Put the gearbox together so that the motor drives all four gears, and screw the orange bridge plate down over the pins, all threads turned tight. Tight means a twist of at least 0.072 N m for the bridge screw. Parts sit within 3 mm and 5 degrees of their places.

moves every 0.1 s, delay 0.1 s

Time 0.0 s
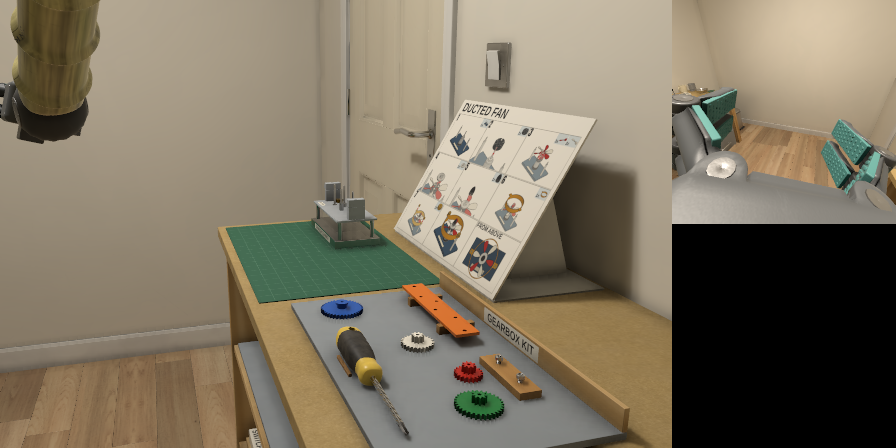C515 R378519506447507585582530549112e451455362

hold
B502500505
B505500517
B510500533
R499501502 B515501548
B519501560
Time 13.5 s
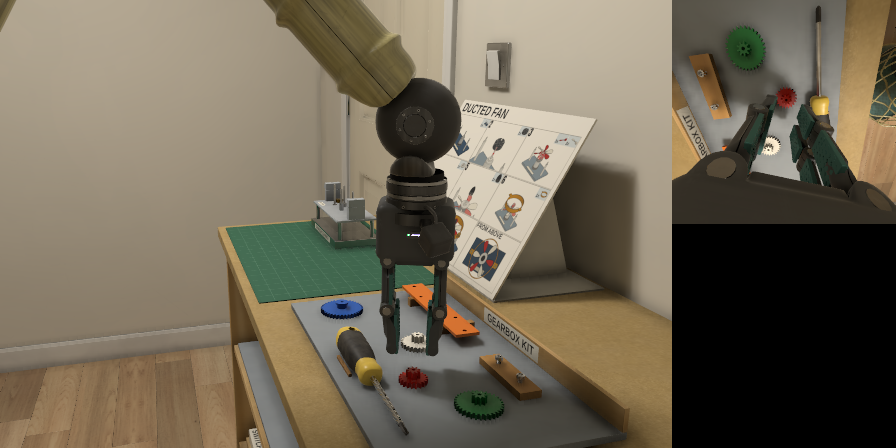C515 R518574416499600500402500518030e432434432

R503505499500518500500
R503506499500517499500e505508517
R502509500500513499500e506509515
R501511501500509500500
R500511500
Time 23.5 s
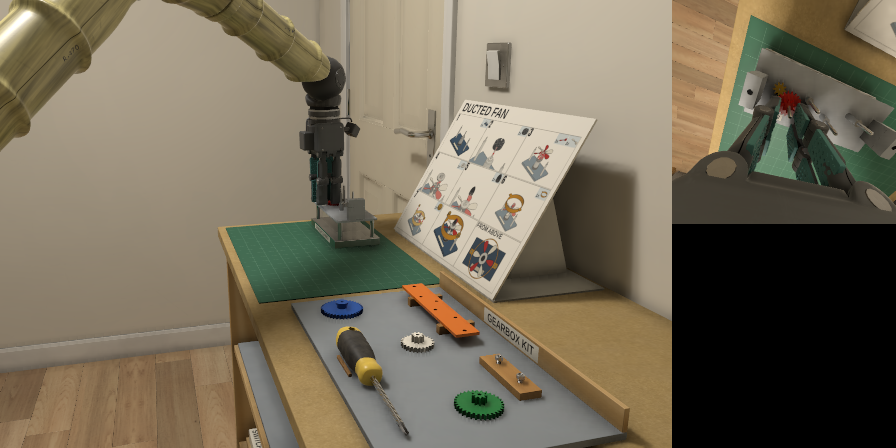C515 R493570575501600500535500406021e431467482

R500484500
R499475500
R499472500500500500519
R500476500
R500483500
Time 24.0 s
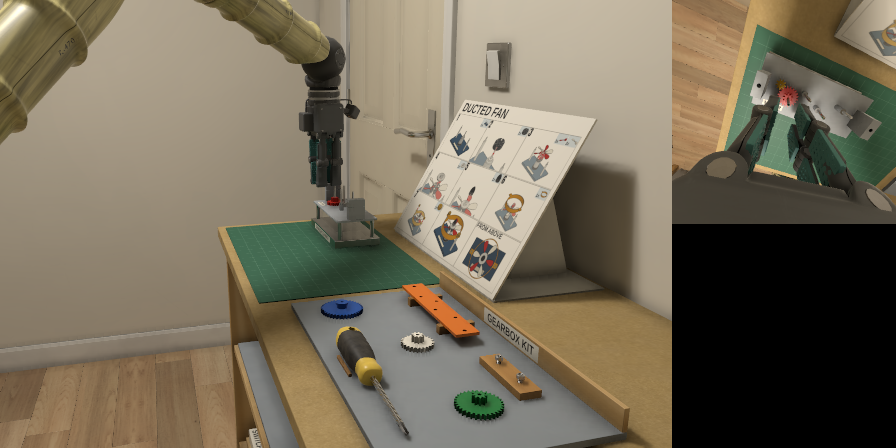C515 R493559576501600500535500406030e430464480

R500489500
R500493500
Re497499501
hold
hold
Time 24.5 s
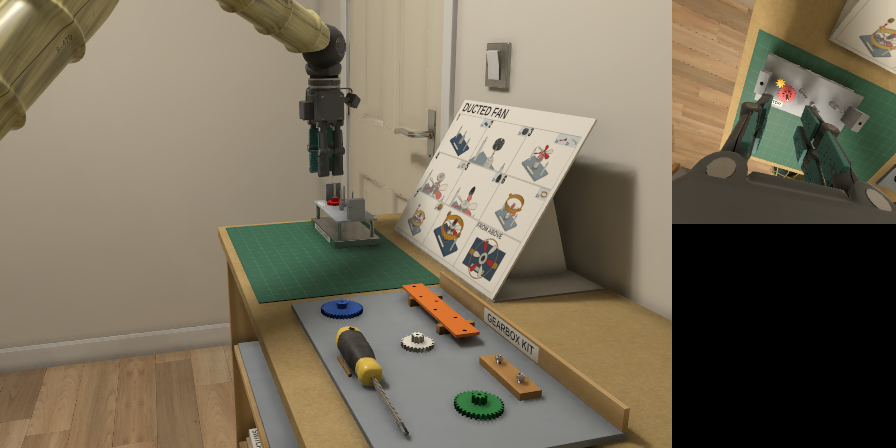C515 R493555576501600500535500406040e430463479

hold
R501498493501500499500
R503495485503500498500
R506489473507500495500
R509486462511500491500
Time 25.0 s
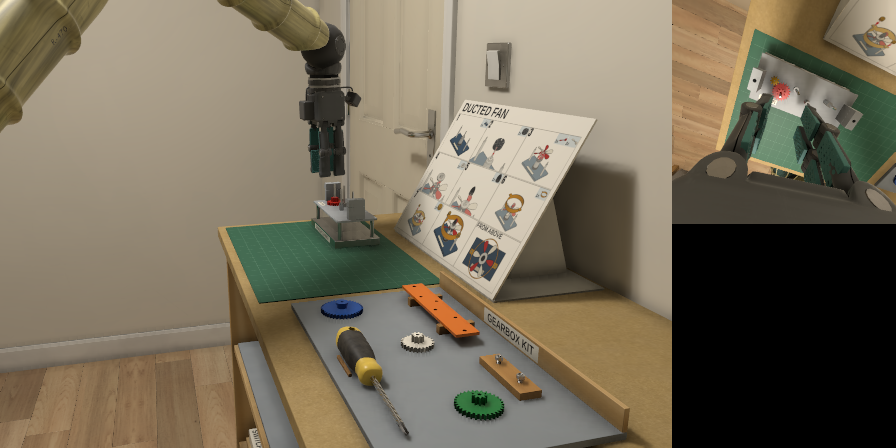C515 R494554571503600503535502406040e429459476

R510485454515501488500e481453450
R511487449516501487500e480456445
R512490447515501488500e485463446
R514493447512501489500e489470450
R513496446509501491500e492476456
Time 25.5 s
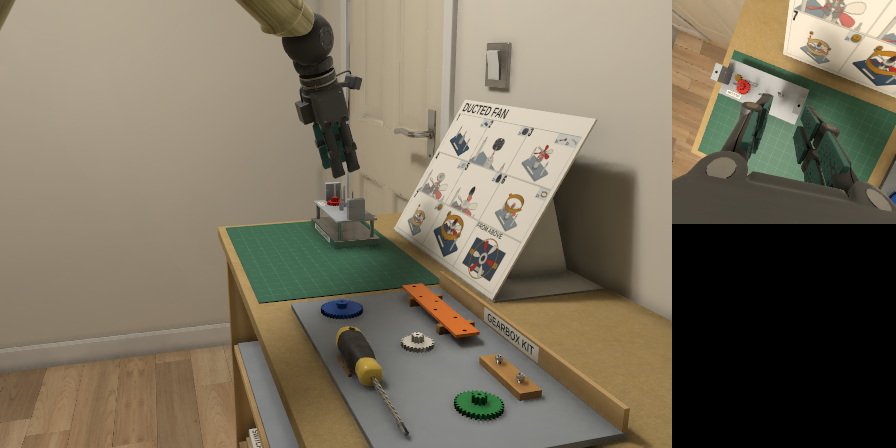C515 R500548545524593529536519409040e421437450

R512499446505501493500e495482461
R512501446501501495500e497487467
R513504446498502497500
R513505446497502498500
R512506446496502499500
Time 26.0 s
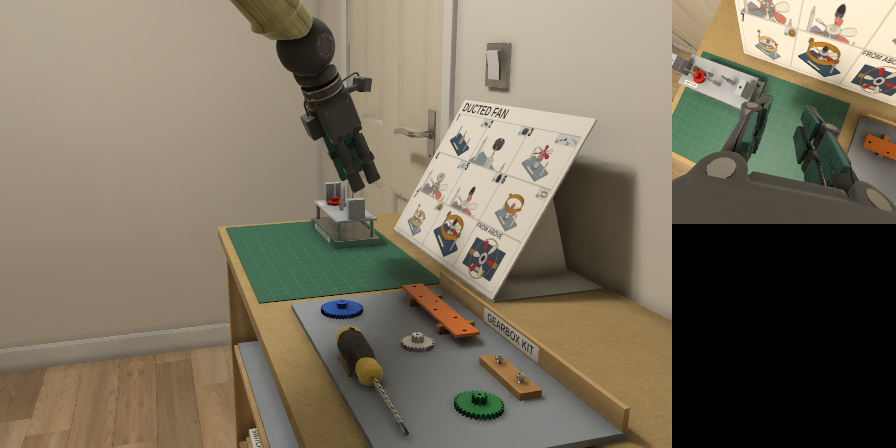C515 R507548516534588534536521409040e418427428

R512507446496502499500
R513508447495502499500
R513509447495502499500e504497477
R513510446495502499500
R512512445494502501500
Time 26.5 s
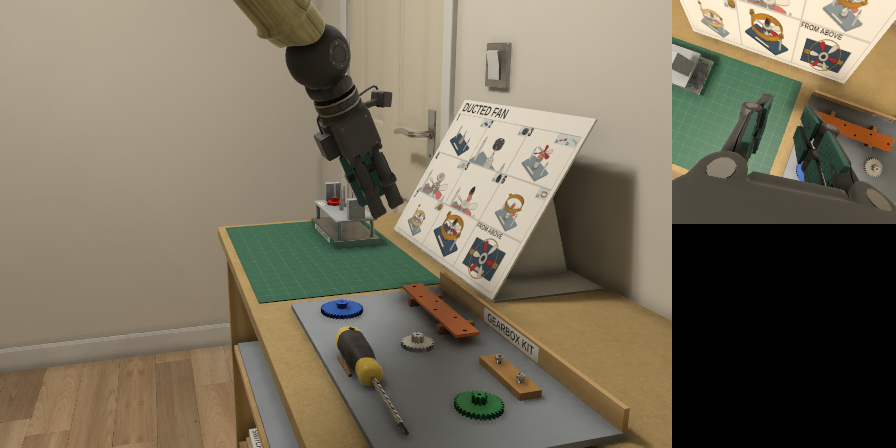C515 R514553487537589527534514407040e420424414

R512514447492502502500
R512516448492502503500
R512517449492502504500
R512518449493502504500e512503492
R511519452494502503500e514504492
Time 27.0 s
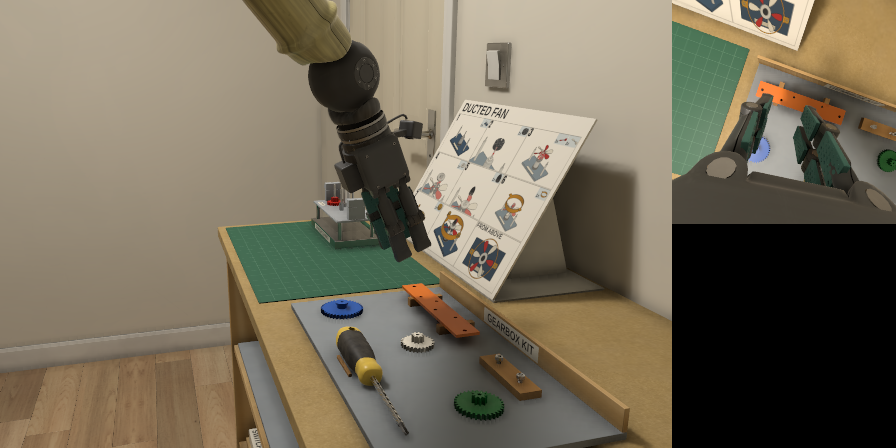C515 R520561458533593515531504405040e425425403

R509519458495501502500e515505490
R508518464497501502500e515505490
R507516472e513505493
R505513480e510504494
R502509486e507504495
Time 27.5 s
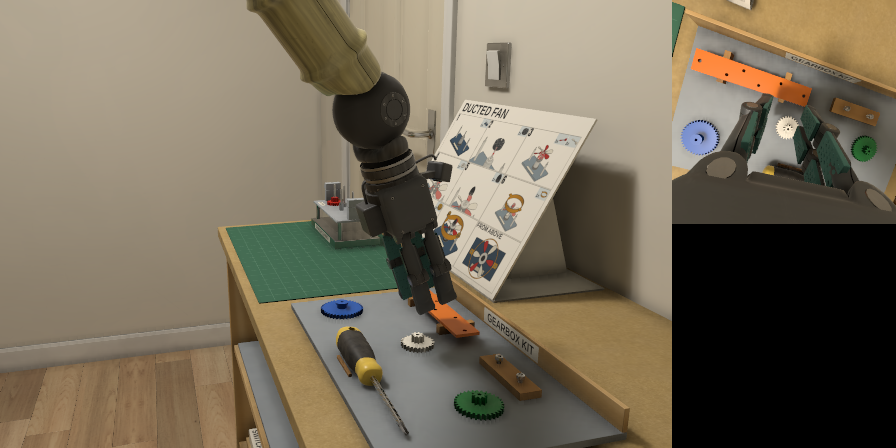C515 R525571438529595510529501404040e433427397

R501506492e505503495
Re503501498
hold
hold
R500499500
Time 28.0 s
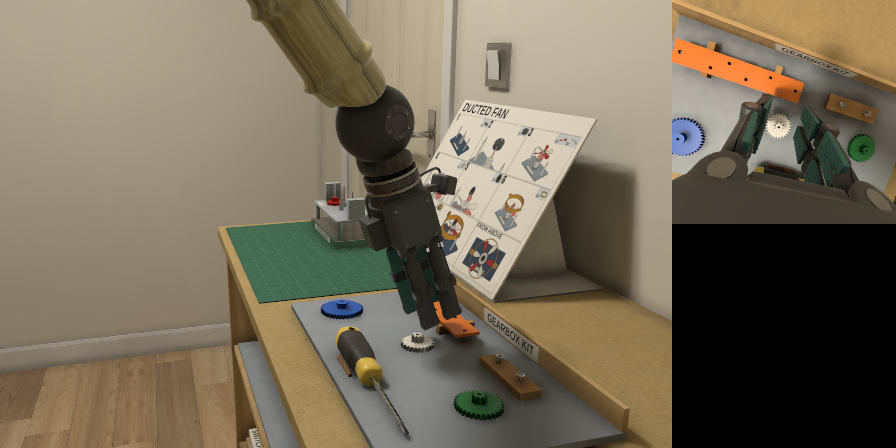C515 R525573435530595509529500404040e436428394

hold
hold
hold
R499504501500498500490
R500509501500496500500
R501513501499494500500e515507489
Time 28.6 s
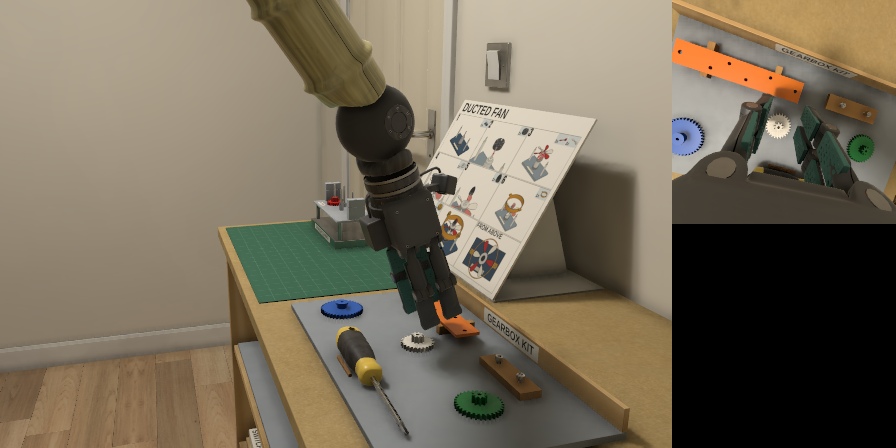C515 R525574435530595509530500405040e437429394

R501514501499493500500
R500510501500494500500
R500506501
R499502501500498500500
R499500501500499500500
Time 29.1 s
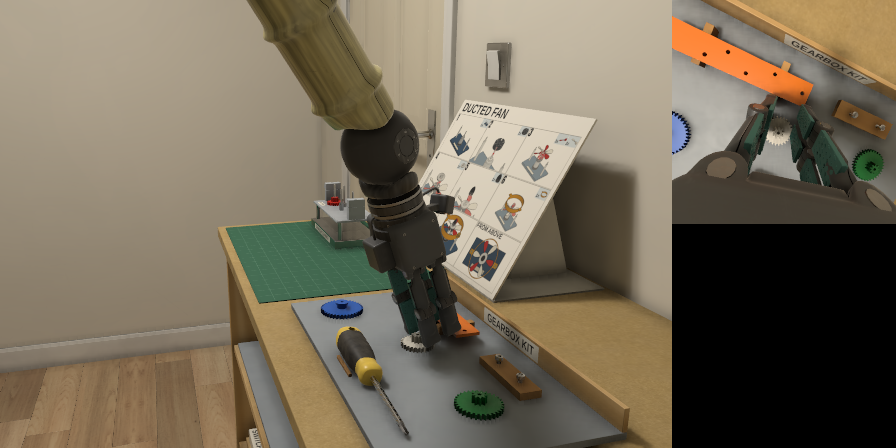C515 R526580435528595512539500408030e443432390

R500500500
R500500500
R500500500500500500480
hold
hold
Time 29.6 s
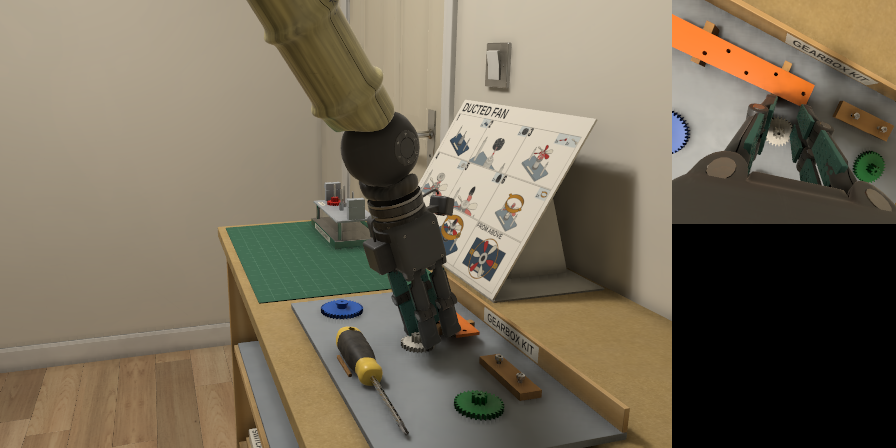C515 R526580435528595512540500408025e444432389

hold
R499498500
R499494500500500500494
R499490500500500500504
R500486501e490495498
R500484501e487493505
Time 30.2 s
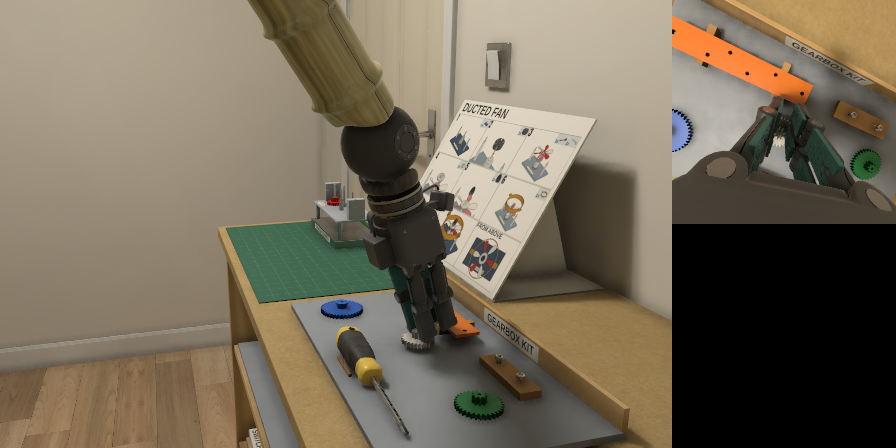C515 R526578435528595512540500408014e442431388

R499487501e488494507
R499492500e492496506
hold
R500499500
hold
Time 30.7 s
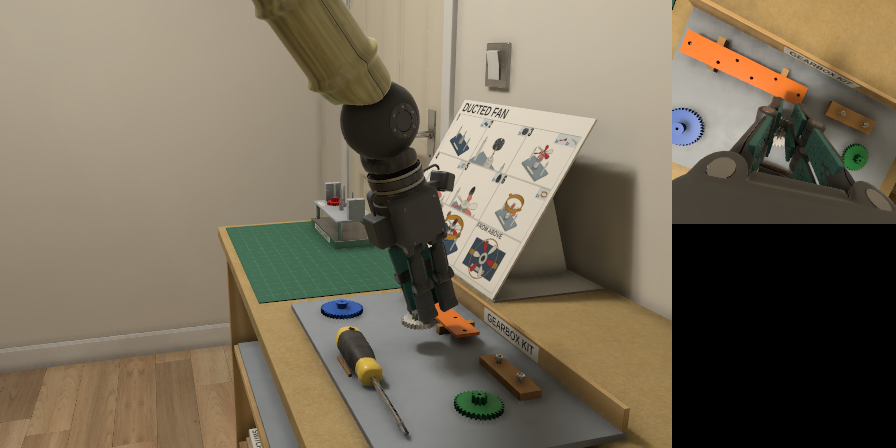C515 R526573435528595512540500408015e437429390

hold
R499496505
R497491512500501500500
R495485523500503499500e489495510
R493480533501504497500
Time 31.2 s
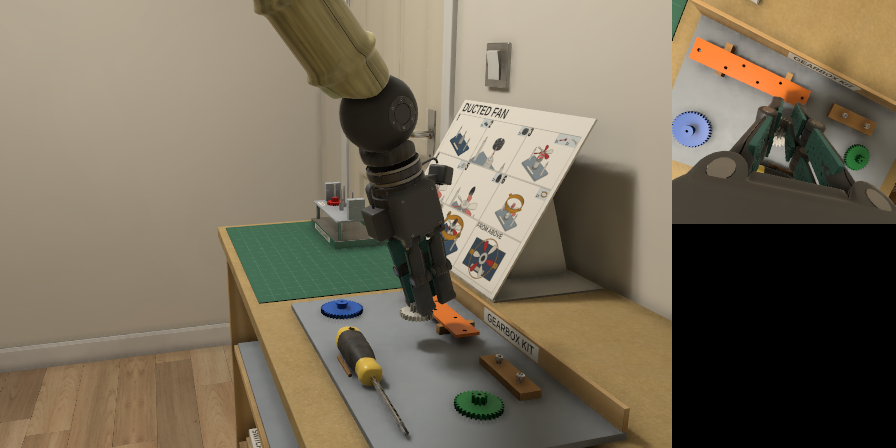C515 R525570439528595512539500408015e436428392

R492477542503504496500
R491478548505505496500
R491480550507505497500
R491481551508505497500
R491483551509505498500
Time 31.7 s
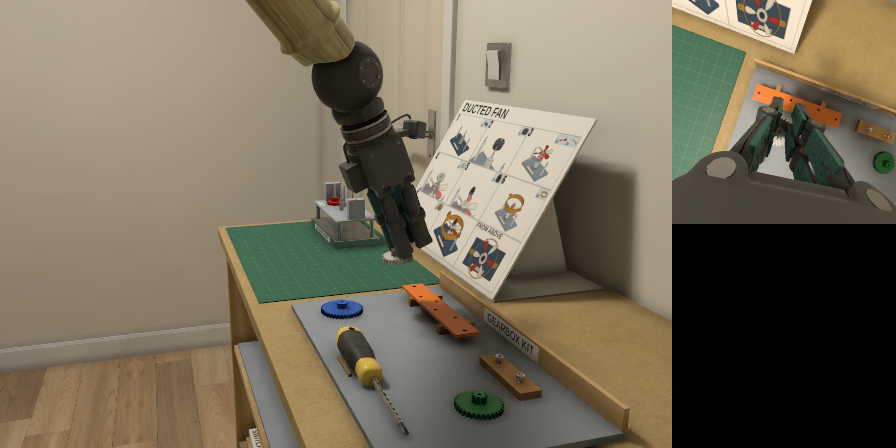C515 R521559463536592516530505405015e426425404

R490486553510505500500e492500518
R490488553510505501500
R490489553509505502500
R490490553508505503500
R490491553507505503500
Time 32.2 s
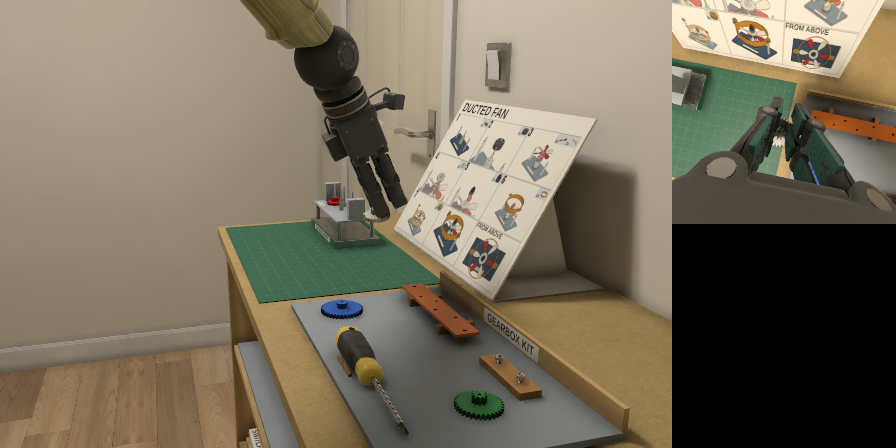C515 R516552492537589526520520404015e421425416

R491493553507505503500
R490493553507505504500e499507527
R490495553507506504500e498508529
R490495554506506504500e497509531
R490497553503506504500
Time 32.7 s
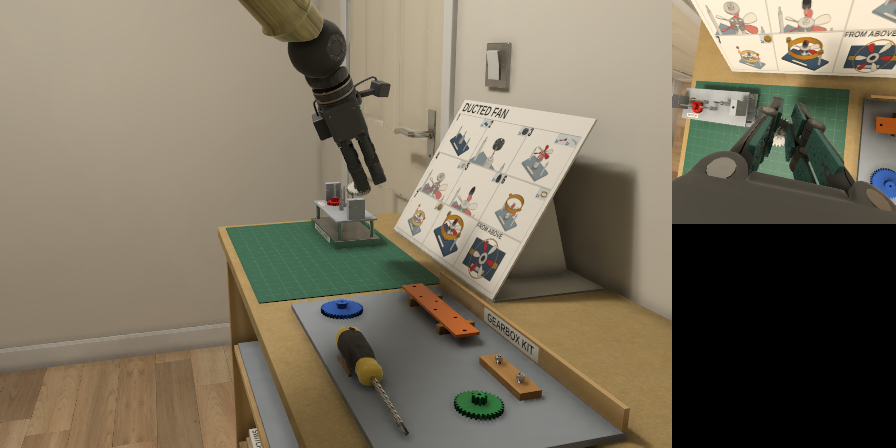C515 R511549521534588533508532406015e420429431

R490499553499506504500
R491501553495507504500
R490503553491508504500
R490505551488508503500
R491506549486508502500
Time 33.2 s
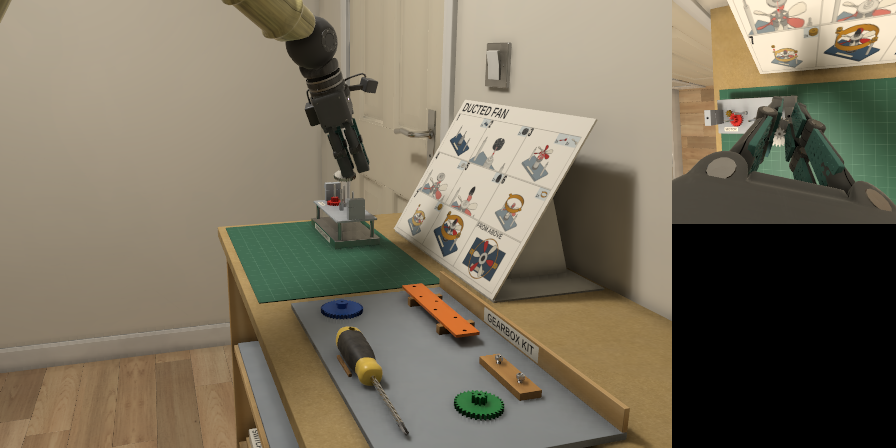C515 R506549549531593521493524403015e414439457

R492507543486507501500e486542557
R493508536487506501500
R494507528491505500500
R496506522494504499500
R497504514
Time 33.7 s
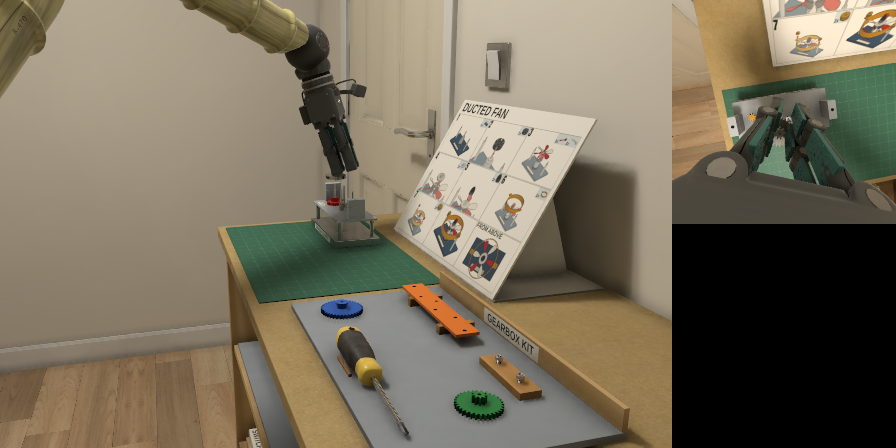C515 R502553570530595496481502402015e409459484

R498503509e506506504
R500501503500500500500
R501500500
hold
hold
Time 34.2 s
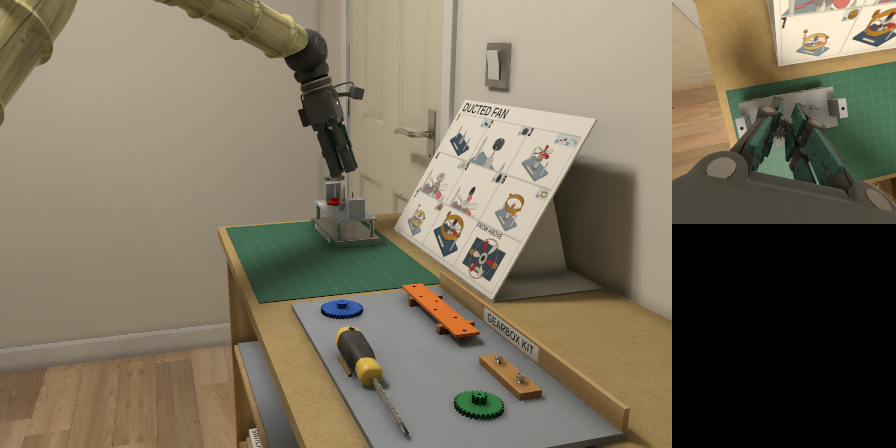C515 R501554573530595494480500402015e410464488

hold
hold
hold
R504500498
R509500497
R512502497
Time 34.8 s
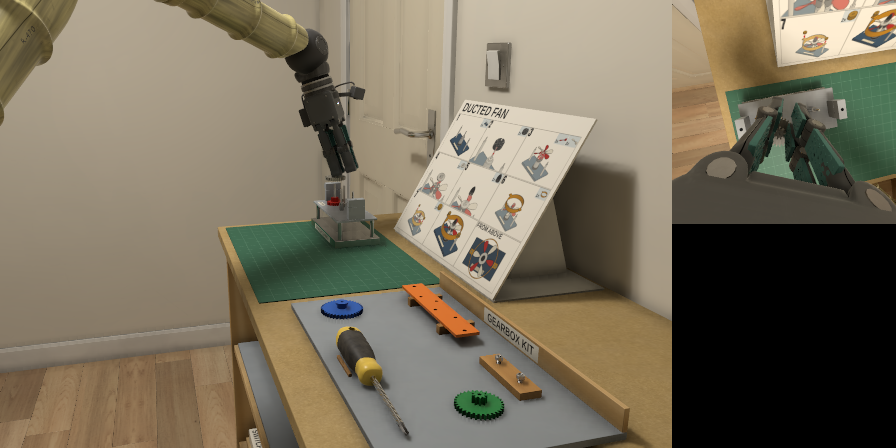C515 R502554572530595494480500402015e410464488

R511504497
R506505498
R502506499
R500507500
R500507500
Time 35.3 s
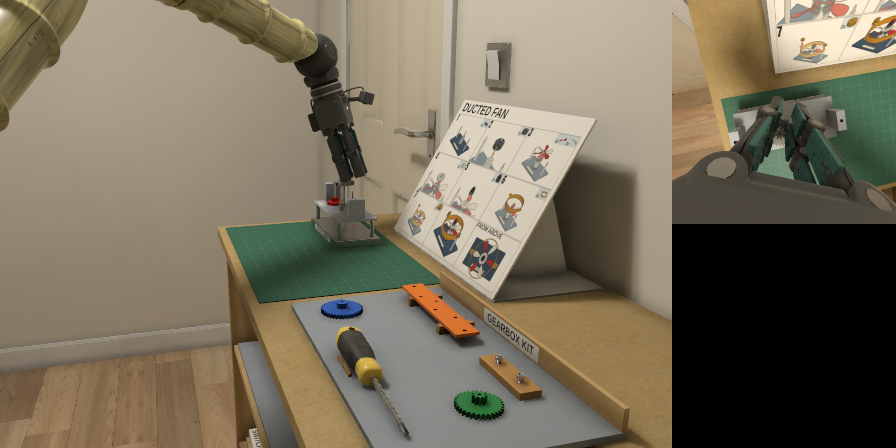C515 R506557571530595494480500402015e414465488

R500506500
R500507499
hold
hold
hold
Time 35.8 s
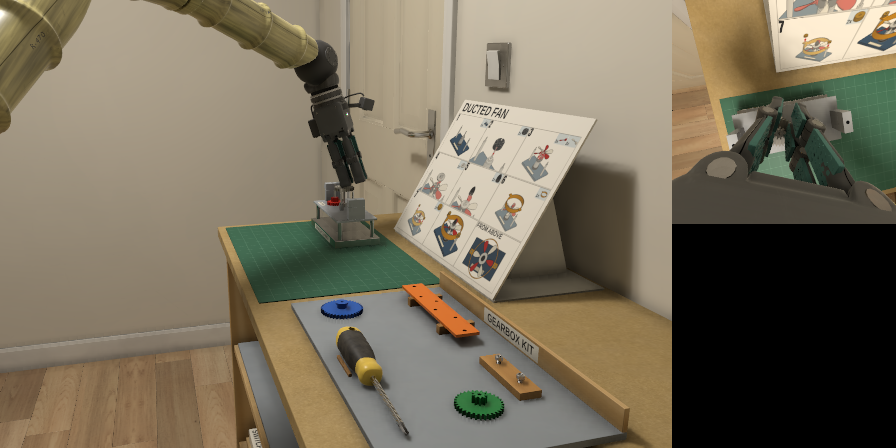C515 R506559572530595494480500402015e414466488

R500504499
R500509499
R500512499
R500513499
R500510499
R500508499
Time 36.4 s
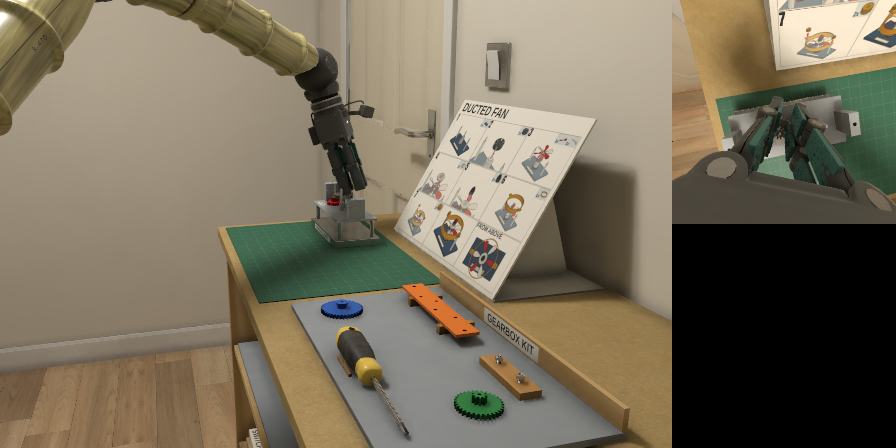C515 R506564572530595494480500402015e415467489

R500506499
R500505499
hold
hold
R500503499499500500510
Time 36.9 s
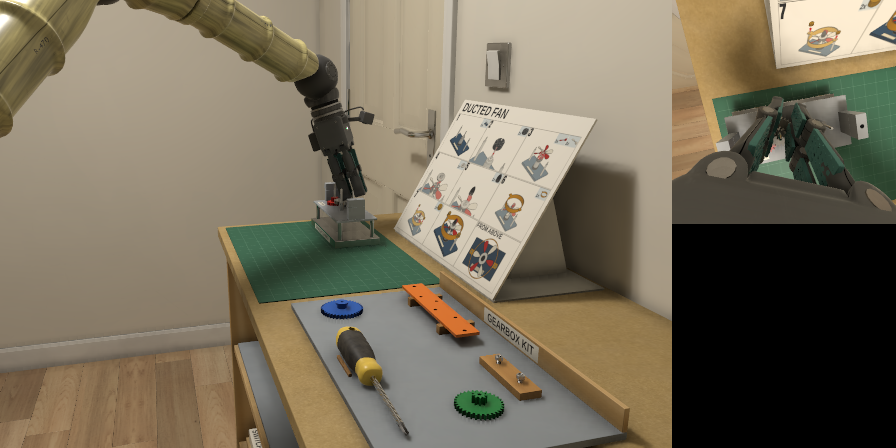C515 R506566572530595494480500402015e415468490

R500503499500500500504
hold
hold
R500500499
R500495499
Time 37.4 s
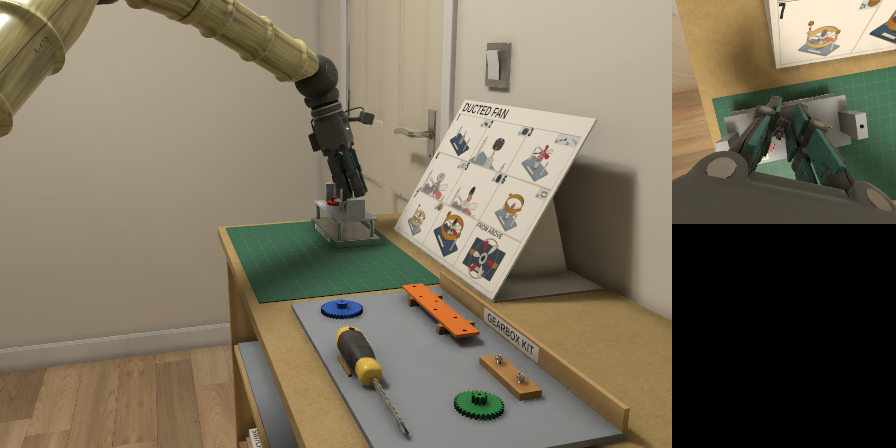C515 R506566572530595494480500402018e415468490

R500487500499500500521
R500478500
R499475500e495493496
R499478498
R499483499
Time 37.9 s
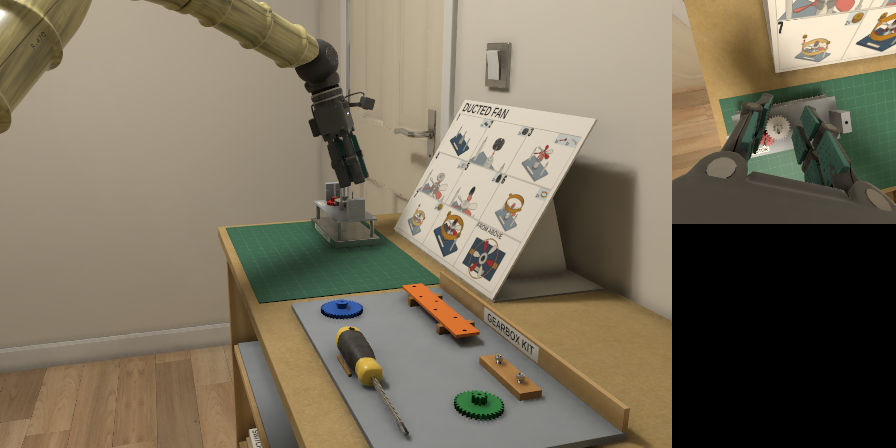C515 R506558572530595494480500402039e414466488

R501491500
R501495501
hold
hold
hold
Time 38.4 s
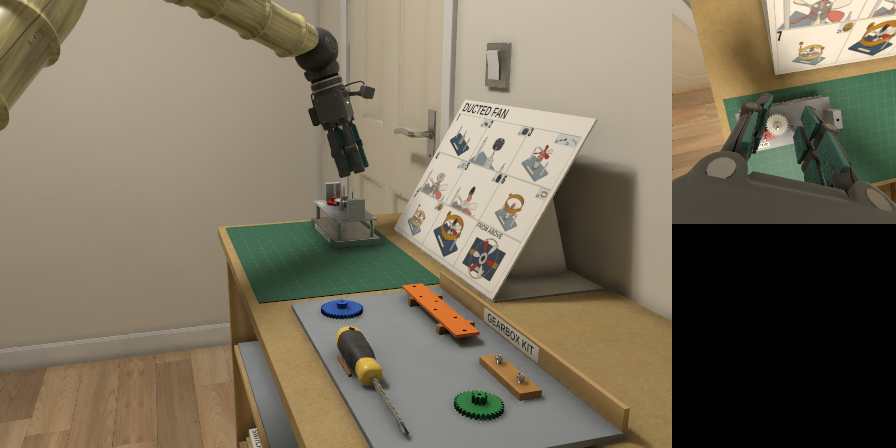C515 R506554572530595493480500402040e414464487

hold
hold
R500498493501500499500
R502496486502500498500
R504491473505498496500
R506489463507497493500
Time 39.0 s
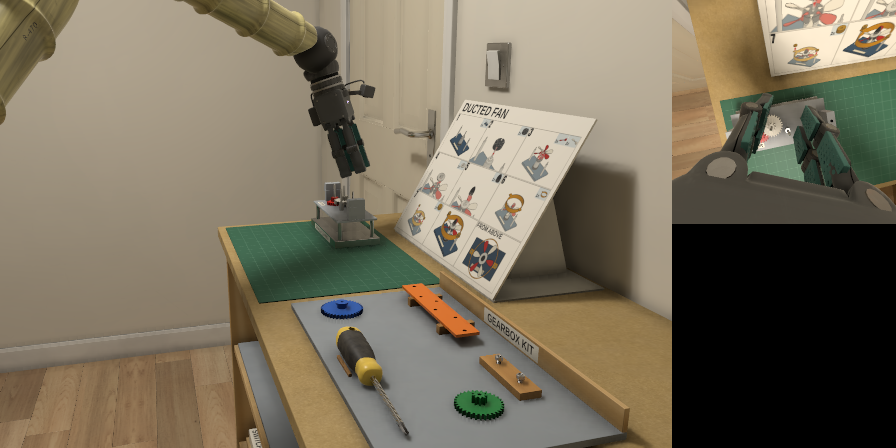C515 R507553568532595496480502402040e413462485

R507487454510497491500
R508489449512496489500e476462462
R509491447511496489500
R508493447509497490500
R508495447507497491500
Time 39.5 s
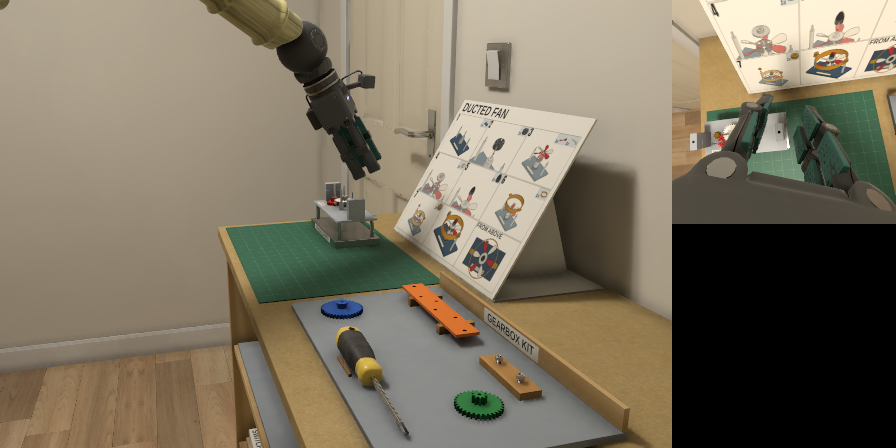C515 R512547542548586516490524403040e402442467

R509497447504497492500
R509499447502498494500
R509501447499499495500
R509502446497500497500
R508503446495500498500
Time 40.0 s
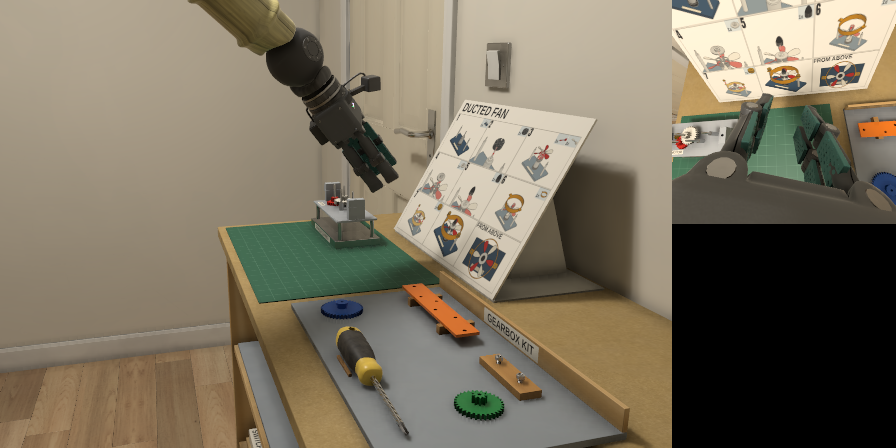C515 R516547512558578523497530405040e399431449

R509504446494500499500
R509505446493500500500e501494486
R509505447493500500500e501495488
R508506447493501499500e503495488
R508507446492501499500e504496489
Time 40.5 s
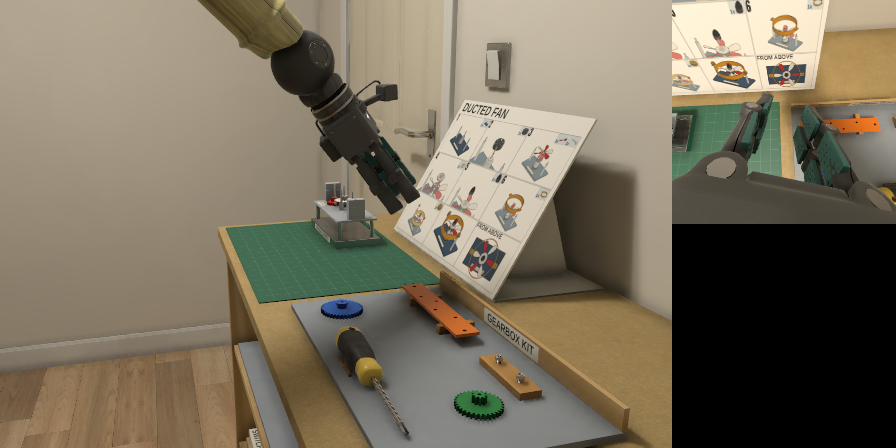C515 R521549483559580515498519402040e401427439

R508507446492500500500e505497490
R508508447493500500500e507498491
R509509447493501500500e508499493
R509510447492501500500
R508511447492501500500
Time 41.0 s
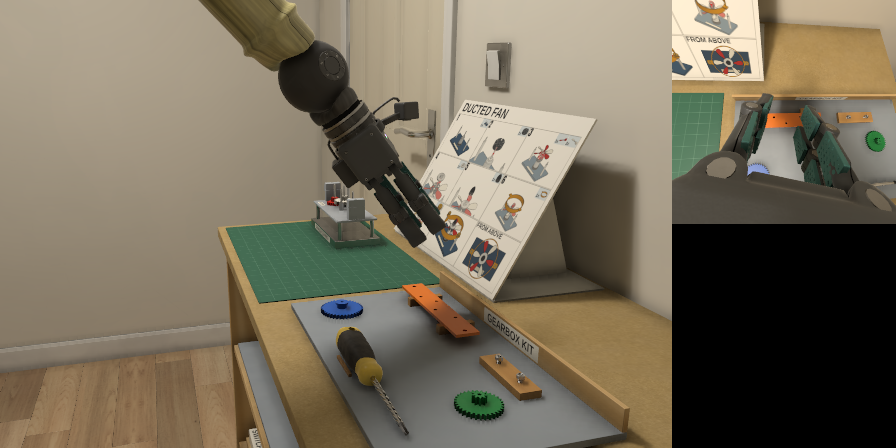C515 R526554454559581504498507400040e405425432

R508511447494500500500
R508511447495500499500
R509512447496500498500
R508513449497499497500
R508514451499498497500
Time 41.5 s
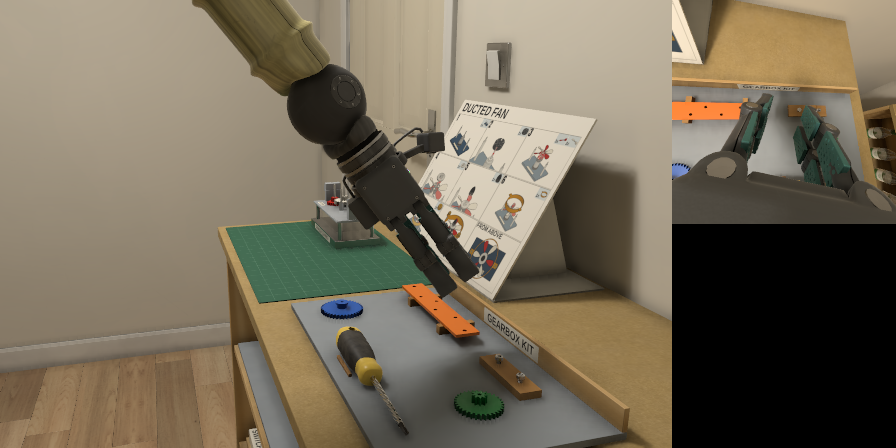C515 R530560425560580497499497400040e413425426

R508516452501498496500
R507516457502499496500
R505515465501499496500e523507494
R504512473501499496500e519508504
R503511480e516508505
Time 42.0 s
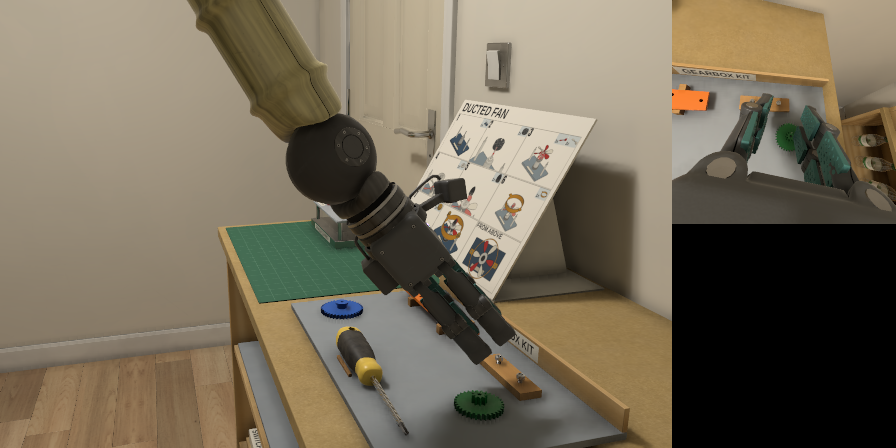C515 R534568402565576501503499400040e426426415

R502508487500500499500e512506505
R501505492e508504507
R499502497e504503506
Re501501503
R500499500
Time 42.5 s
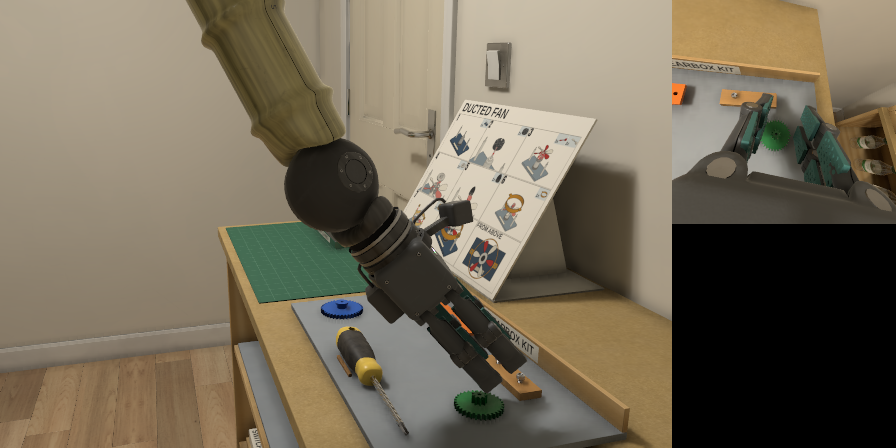C515 R535572397567575502503500400040e432429417

hold
hold
hold
R500504500500499500490
R500508500500498500500
R500512501500497500500
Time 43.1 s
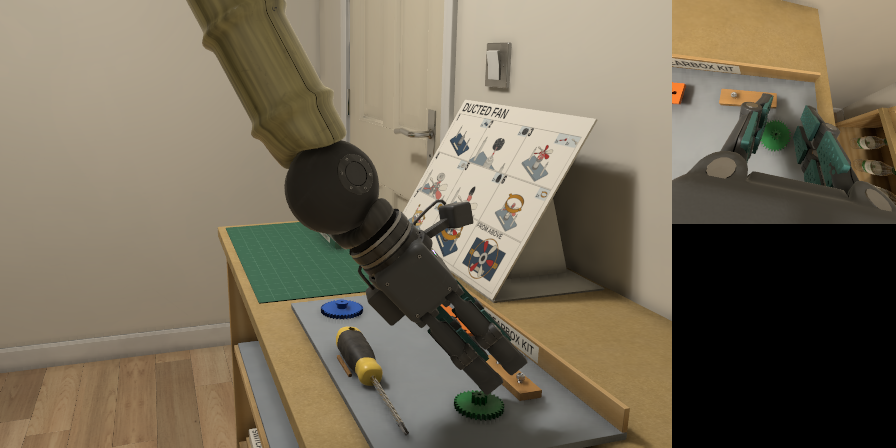C515 R535573397567575502504500400040e432429418

R500513501500497500500
R500511501
R500507501500499500500
hold
hold
